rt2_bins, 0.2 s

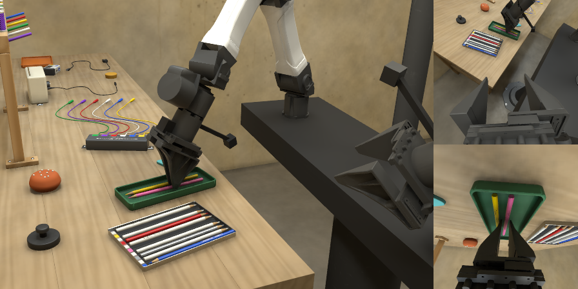R 436 -81 18, 52 13 -85, -25 97 0, 15. L 252 266 192, 36 -71 -60, -76 -60 25, 75. Camera 644 838 489, -28 -88 -38, -95 30 2

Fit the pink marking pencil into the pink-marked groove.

0 128 128 128 128 128 128 203 128 128 128 128 128 128 0
